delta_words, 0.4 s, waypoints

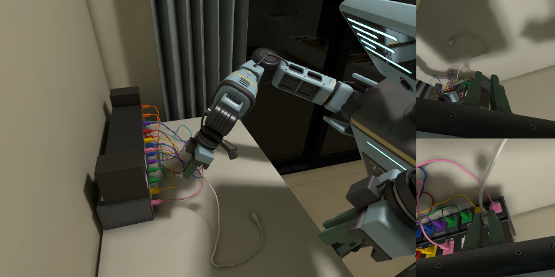R -75 508 569, -50 86 -4, 7 0 -100, 11. L 184 341 238, -39 86 32, -63 1 -77, 14. Base. Camera 1433, -1 56 83, 100 2 0

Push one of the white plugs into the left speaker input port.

R left 47 down 8 away 4 ccw 10 close 11 L right 0 tipaway 0
